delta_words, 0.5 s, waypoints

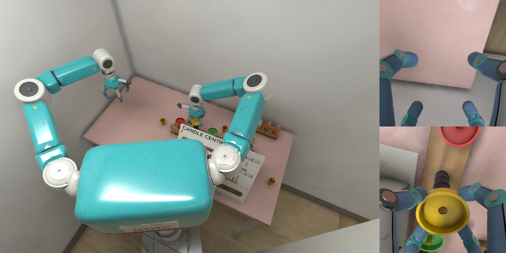R 33 1007 690, 0 100 0, 83 0 55, 53, tips 0 -32 123, 33 0 123, 0 34 123, -34 0 123. L -356 842 737, 0 100 1, 47 1 -88, 78, tips 0 45 123, 45 0 123, 0 -45 123, -45 0 123. Base. Camera 1177, 0 84 54, 100 0 0

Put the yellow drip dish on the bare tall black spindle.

R down 19 close 15t500515495i478502493m499476491r523502492 L right 0 open 1t500500500i500500500m500499500r500500500 B500500500
